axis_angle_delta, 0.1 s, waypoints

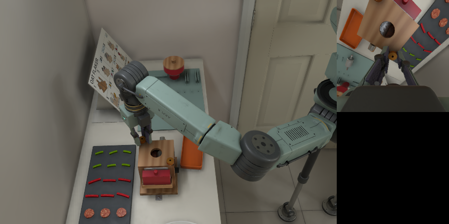R 792 -76 913, 0 0 -100, 91 42 0, 20. Camera 781 599 1728, -8 -68 -73, -98 17 -5

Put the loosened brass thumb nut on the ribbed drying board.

position: 0.0 0.0 0.0; rotation: 0.00 0.00 1.00 56.0; gripper: 0.0
